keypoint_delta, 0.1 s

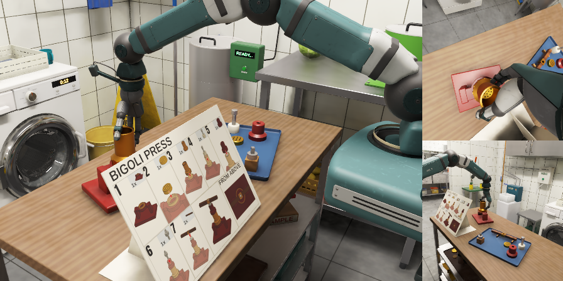R -215 464 942, -14 80 -59, 18 60 78, 71, tips 16 1 125, 21 88 125, 4 87 126. Base. Camera 617, 1 44 90, 100 -3 0

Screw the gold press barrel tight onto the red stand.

R500500499503511514496490487t500516499i500494500m500499499 B500500500
